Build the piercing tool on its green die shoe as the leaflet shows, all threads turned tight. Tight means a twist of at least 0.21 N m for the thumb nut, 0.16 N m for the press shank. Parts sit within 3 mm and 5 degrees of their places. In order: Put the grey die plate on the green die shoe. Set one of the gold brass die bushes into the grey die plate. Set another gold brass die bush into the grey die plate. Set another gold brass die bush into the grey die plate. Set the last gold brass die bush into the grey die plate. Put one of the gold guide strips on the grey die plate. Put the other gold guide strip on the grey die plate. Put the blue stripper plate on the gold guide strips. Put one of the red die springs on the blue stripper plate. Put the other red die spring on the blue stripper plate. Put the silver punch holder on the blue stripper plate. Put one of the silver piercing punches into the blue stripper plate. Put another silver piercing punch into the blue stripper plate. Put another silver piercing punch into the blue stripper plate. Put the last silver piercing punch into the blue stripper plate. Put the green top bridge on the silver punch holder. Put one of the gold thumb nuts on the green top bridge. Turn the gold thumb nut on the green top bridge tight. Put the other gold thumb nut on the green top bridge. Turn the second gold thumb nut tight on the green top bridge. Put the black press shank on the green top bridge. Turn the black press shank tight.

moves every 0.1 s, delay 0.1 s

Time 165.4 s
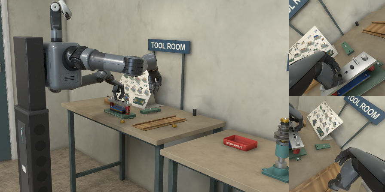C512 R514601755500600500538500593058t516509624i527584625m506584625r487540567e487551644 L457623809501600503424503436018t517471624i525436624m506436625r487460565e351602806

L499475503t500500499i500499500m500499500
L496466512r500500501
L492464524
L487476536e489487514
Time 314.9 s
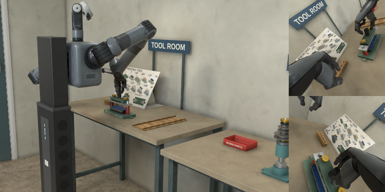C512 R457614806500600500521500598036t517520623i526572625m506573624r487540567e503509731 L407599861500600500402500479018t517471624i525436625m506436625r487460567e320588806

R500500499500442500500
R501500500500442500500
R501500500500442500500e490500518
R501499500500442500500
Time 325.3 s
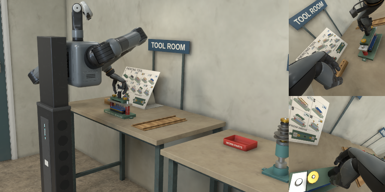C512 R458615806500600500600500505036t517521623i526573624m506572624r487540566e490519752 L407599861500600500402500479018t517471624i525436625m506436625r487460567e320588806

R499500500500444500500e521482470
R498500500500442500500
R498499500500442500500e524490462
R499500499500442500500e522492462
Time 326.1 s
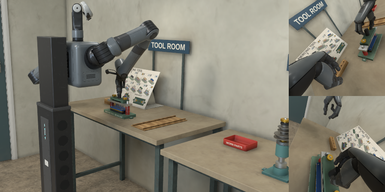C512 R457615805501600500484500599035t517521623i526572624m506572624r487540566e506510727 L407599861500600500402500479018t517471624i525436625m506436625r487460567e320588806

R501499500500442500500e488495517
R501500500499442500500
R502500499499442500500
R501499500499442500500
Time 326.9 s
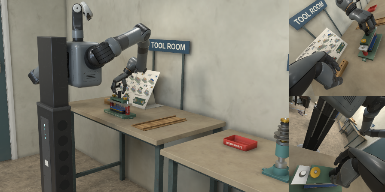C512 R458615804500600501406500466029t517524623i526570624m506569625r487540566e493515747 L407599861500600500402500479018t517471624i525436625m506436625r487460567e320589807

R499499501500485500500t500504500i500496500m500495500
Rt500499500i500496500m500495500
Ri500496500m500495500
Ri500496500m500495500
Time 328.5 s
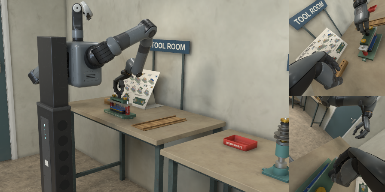C512 R457615805500600500429500570017t517527623i525560624m506561625r487540561e503508730 L407599861500600500402500479018t517471624i525436625m506436625r487460567e320588806

R501500501500552500500r500501497
R501500501500552500500e499507509
R501500500501551500500e492505520
R501500500501551500500r500501498
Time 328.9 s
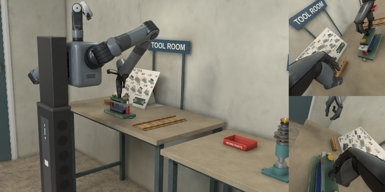C512 R457615806499600499500501600017t517527623i525560624m506561625r487541558e506510728 L407599861500600500402500479018t517471624i525436625m506436625r487460567e320588806

R501500500500552500500e480505534
R501500499500552500500
R501500499500552499500e477510534
R501500499499552499500
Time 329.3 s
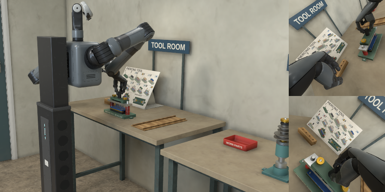C512 R458615806499600501571500571017t518527623i525560624m506561624r487542556e499513740 L407599861500600500402500479018t517471624i525436625m506436625r487460567e320588806

R501500498499552500500e480516527
R501500497500543500500t500506499i500497499m500497499
R501500498500528500500t500501500i500501500m500501500
R500500498499514500500t500499500
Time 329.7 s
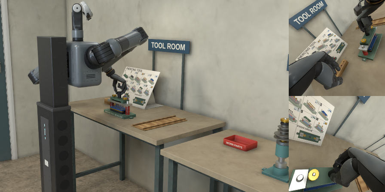C512 R458615806500600501600500504017t518527623i525560624m506560624r487542556e491520752 L407599861500600500402500479018t517471624i525436625m506436625r487460567e320588806

R500500498t500499500i500502500m500502500
Rt500498500i500502500m500502500
R500500499500500500500t500498500i500503500m500503500
R500500500t499493500i501511500m500510500r500499504
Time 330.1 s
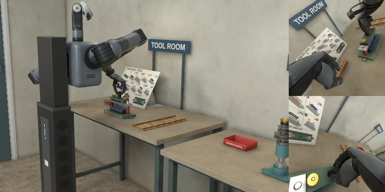C512 R458615805500600500600500492022t518525624i525563625m506562625r487542556e490521753 L407599861500600500402500479018t517471624i525436625m506436625r487460567e320588806

Ri501509500r500499505
Rt499497500r500499505
Rt499501500r500499506
R500500501500490500500r500499505
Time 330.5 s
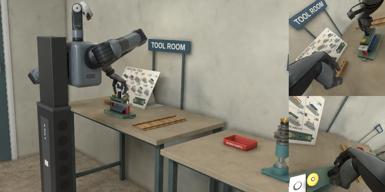C512 R458615805500600500600500491037t518519624i526572625m506572625r487541561e490521753 L407599861500600500402500479018t517471624i525436625m506436625r487460567e320588806

R500499502500477500500r500500504
R500499501501463500500e510484485
R500499501501453500500r500500501
R499499500500448500500
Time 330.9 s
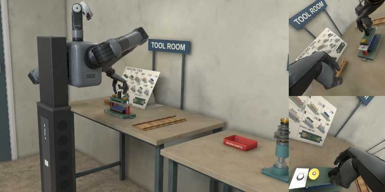C512 R458615806500600500597500524036t517521624i526573625m506572625r487540566e492518750 L407599861500600500402500479018t517471624i525436625m506436625r487460567e320588806

R498500500500447500500e522487468
R498500499500446500500
R498500499500446500500e521493465
R499500499500446500500
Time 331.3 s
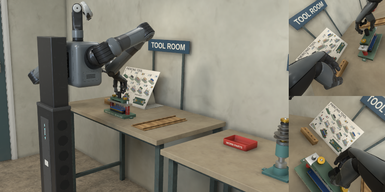C512 R458615806500600500551500586035t517521624i526573625m506572625r487540566e501512737 L407599861500600500402500479018t517471624i525436625m506436625r487460567e320588806

R500500499500446500500e511495474
R500500499500447500500
R500499500500447501500
R500499500500446501500
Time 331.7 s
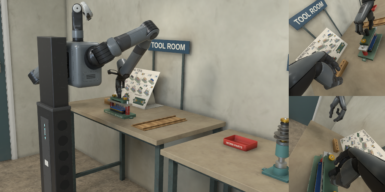C512 R457615805501600500473501596035t517521624i526573625m506572625r487540566e506509727 L407599860500600500402500479018t517471624i525436625m506436625r487460567e320589807

R500499499500446500500e489497519
R501500499500447500500
R502501499499447500500
R501500500499447500500
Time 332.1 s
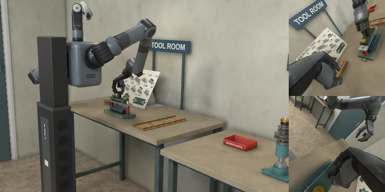C512 R457615805501600501412500547035t517521624i526573625m506572625r487540566e502508733 L407599861500600500402500479018t517471624i525436625m506436625r487460567e320588806

R501500500499447500500t500501500i500499500m500499500
R500500500499447499500t500505500i500495500m500495500e474515536
R500499500499447499500
R500499500499458500500t500505500i500495500m500495500
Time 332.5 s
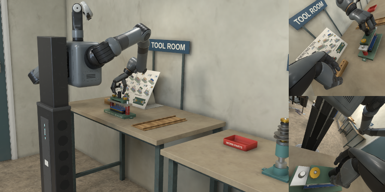C512 R458615805500600501405500469033t517522624i526571625m506571625r487540566e493514747 L407599861500600500402500479018t517471624i525436625m506436625r487460567e320588806

R500500500499474500500t500504500i500495500m500495500
R500500500500488500500t500499500i500495500m500495500
R499500500500496500500t500499500i500495500m500495500
Ri500495500m500495500
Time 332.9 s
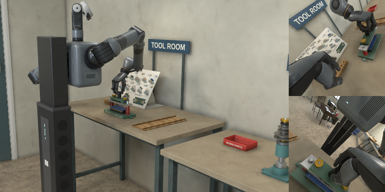C512 R458615805500600500427500432023t517526624i525565625m506564625r487540566e487518754 L407599861500600500402500479018t517471624i525436625m506436625r487460567e320588806

Ri499495500m500495500
Ri499495500m500499500
R500500501500509500500
R500500501500520500500t500507499i500498499m500497499e516501488
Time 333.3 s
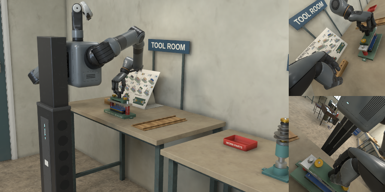C512 R458615805500600500428500431020t517524624i525560625m506561625r487540566e486518754 L407599861500600500402500479018t517471624i525436625m506436625r487460567e320588806

R500500501500534500500t500512498i500496498m500495498r500500497
R500500501501546500500t501514497i500494497m500493497
R499500500501552500500t501512498r500500497
R499500500501553501500t502512497i499493498r500500497
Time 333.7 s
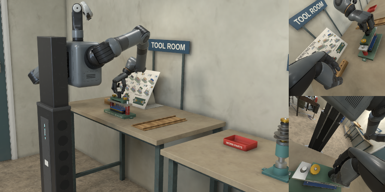C512 R458615805501600500404500473017t516526624i525560625m506560625r487540564e495516746 L407599861500600500402500479018t517471624i525436625m506436625r487460567e320588806

R500499501500554501500t502513497r500500497
R500499501500554501500r500500497
R500500501501554501500r500500497
R499499501501554501500
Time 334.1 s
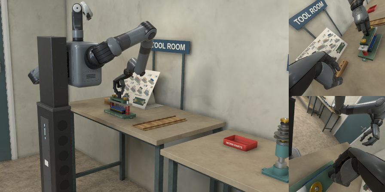C512 R457615805500600499414501551017t516527624i525560625m506560625r487540561e503510732 L407599861500600500402500479018t517471624i525436625m506436625r487460567e320588806

R500499501501553500500r500501498
R500500501500553500500e501501498
R500499501500554500500
R500499500500554500500t503513496r500501498e491503520
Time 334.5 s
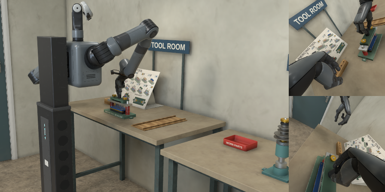C512 R457615806499600500478500598017t516527624i525559625m506560625r487541558e505508727 L407599861500600500402500479018t517471624i525436625m506436625r487460567e320589807

R500500500500553500500
R501500500500553499500e478503535
R501499500500554499500
R500499500500554499500e475509534
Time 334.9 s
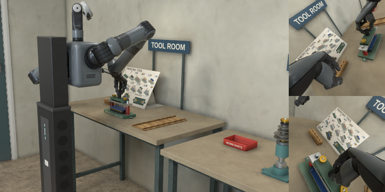C512 R458615806499600500556501583017t517527623i525560625m506560624r487542556e499510738 L407599861500600500402500479018t517471624i525436625m506436625r487460567e320588806

R501500500500553500500
R501500499500553500500t502512498r500501500e479516527
R500499499499542500500t501505499i500497499m500498499
R499500499499525500500t500501500i500501500m500501500r500499500
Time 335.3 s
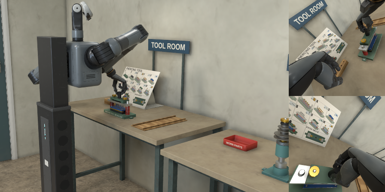C512 R459615806500600501599500516017t517526623i525560625m506559624r487542556e490516751 L407599861500600500402500479018t517471624i525436625m506436625r487460567e320588807

R499500499500512500500t500499500i500501500m500501500r500499500
Rt500498500i500502500m500502500
Rt500498500i500502500m500502500
Rt500496500i500504500m500504500
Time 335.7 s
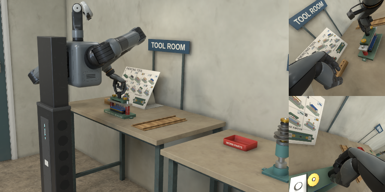C512 R459615806500600500600500491021t517525624i525562625m506562625r487542556e488519754 L407599861500600500402500479018t517471624i525436625m506436625r487460567e320588806

Rt500493500i501512499m500510500r500499504
Rt500496500i501510500r500499507
Rt500499500i501507500r500499508
Ri500501500
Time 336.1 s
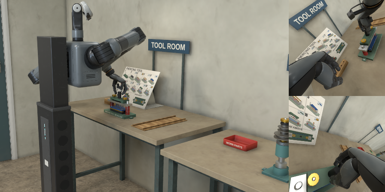C512 R458615805500600500600500492035t517519624i526571625m506570625r487541560e488519754 L407599861500600500402500479018t517471624i525436625m506436625r487460567e320588806

R500499500500493500500m500501500r500500504
R500499500500480500500
R500500501500466500500
R499500501500454500500e514483480
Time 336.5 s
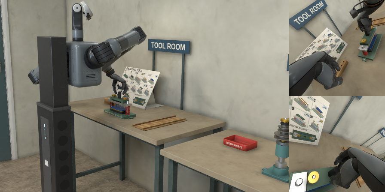C512 R458615806500600500600500506036t517520624i526572625m506572625r487540566e489517752 L407599861500600500402500479018t517471624i525436625m506436625r487460567e320588806

R499500500500448500500
R498499499500446500500e521485469
R498500499501446500500
R499500500501446500500e523494465
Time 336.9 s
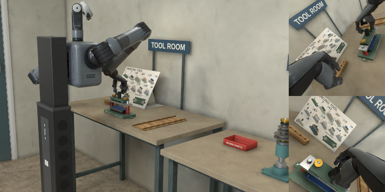C512 R458615806500600499570500571036t517520624i526572625m506572625r487540566e496511742 L407599861500600500402500479018t517471624i525436625m506436625r487460567e320588806

R499500499500446500500
R499499499500445500500
R500500499500445500500
R501500499500446500500
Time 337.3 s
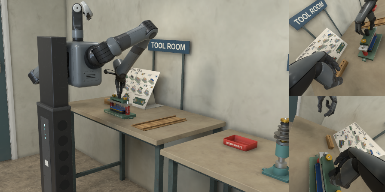C512 R457615806501600500495500600036t517520624i526572625m506573625r487540566e505509728 L407599861500600500402500479018t517471624i525436625m506436625r487460567e320588806

R501500500500446500500
R500500500499446500500e491501517
R500500500499446500500
R502501499499446500500 L500500500
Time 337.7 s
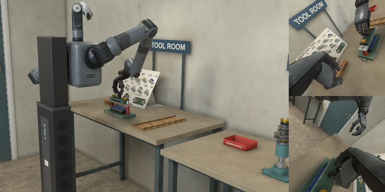C512 R457615805501600501424500565036t517520624i526572625m506573625r487540566e503508730 L407599861500600500402500479018t517471624i525436625m506436625r487460567e320588806

R502500499499446500500
R501500500499446500500e478513536
R500499500499446500500
R500499501499446500500
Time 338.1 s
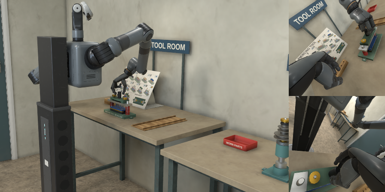C512 R458615805500600501401500489036t517520624i526572625m506573625r487540566e497514743 L407599861500600500402500479018t517471624i525436625m506436625r487460567e320588806

R500500501499446499500t500505500i500495500m500495500
R500500500499446499500e479522524
R500499500500455499500t500505500i500495500m500495500
R500500501500471499500t500504500i500495500m500495500
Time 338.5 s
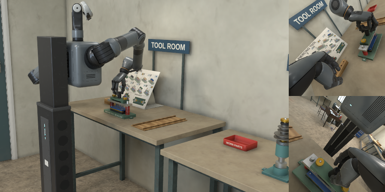C512 R458615805500600500440500420029t517524624i526569625m506569625r487540566e487521755 L407599861500600500402500479018t517471624i525436625m506436625r487460567e320588806

R499500501500486500500t499499500i500495500m500495500
R499500500499495500500i500495500m500495500
Ri500495500m500495500
Ri500495500m500495500
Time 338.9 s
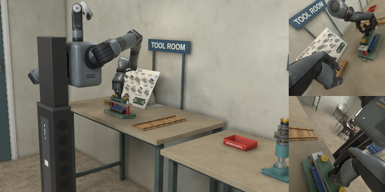C512 R458615805500600500465500406023t517524624i525563625m506563625r487540566e483523758 L407599861500600500402500479018t517471624i525436625m506436625r487460567e320588806

Ri499495500m500495500
R500500500501506500500t501508499i500496499m500497499e509505496
R500500500501517500500t502524494i499490496m500491495r500500498e519509490
R500501501500531500500t504537486i499484493m500485491r500500497
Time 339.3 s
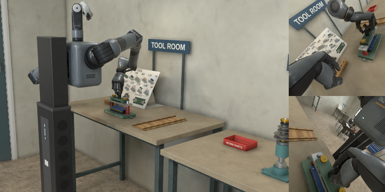C512 R458615805500600500462500408020t517523624i525560625m506560625r487540566e484524758 L407599861500600500402500479018t517471624i525436625m506436625r487460567e320588806

R500500501500544501500t505539483i499481491m500482490
R499500500501552501500t506539483i498479491m500480490r500500497
R499500500501554501500r500500497
R499499500500554501500e526487465
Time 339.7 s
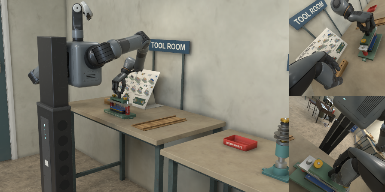C512 R458615805500600500416500446015t516528623i525559624m506560624r487540563e496525748 L407599861500600500402500479018t517471624i525436625m506436625r487460567e320588806

R500500501500554501500r500500497
R500500501500553500500
R500499501501553500500
R500499501501542500500m500480489r500501498
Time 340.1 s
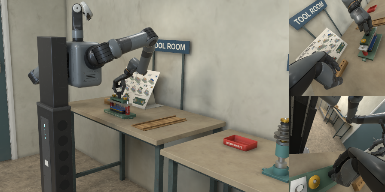C512 R457615805500600500403500525015t515528623i525559625m506560625r487540560e506519734 L407599861500600500402500479018t517471624i525436625m506436625r487460567e320589806

R500499500500520501500
R501499500500505500500
Rt507538483r500501498
hold
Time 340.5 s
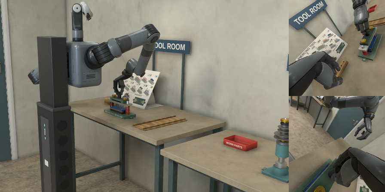C512 R457615805500600500419500559015t515528623i525559625m506560625r487541558e507515728 L407599861500600500402500479018t517471624i525436625m506436625r487460567e320589806

R500499500500507500500
R500499501500520500500
R500499501501529500500
R500499501501532500500
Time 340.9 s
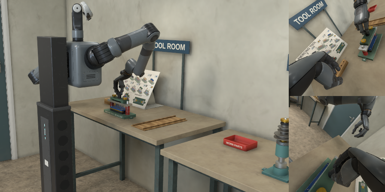C512 R457615805500600500429500570015t515528623i525559625m506560625r486542556e507513728 L407599861500600500402500479018t517471624i525436625m506436625r487460567e320589806

R500499501500532500500
R500499501500532500500
R500499501500532500500
R500499501500533500500t510538483r500501500
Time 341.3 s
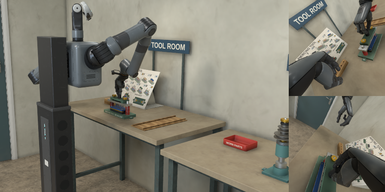C512 R457615806500600500470500595015t514528623i525558625m506560625r486542556e502505730 L407599861500600500402500479018t517471624i525436625m506436625r487460567e320589806

R501499501500533500500
R501499501500533500500e475486519
R501499500500525499500t514538483i499482492
R501499499500512499500
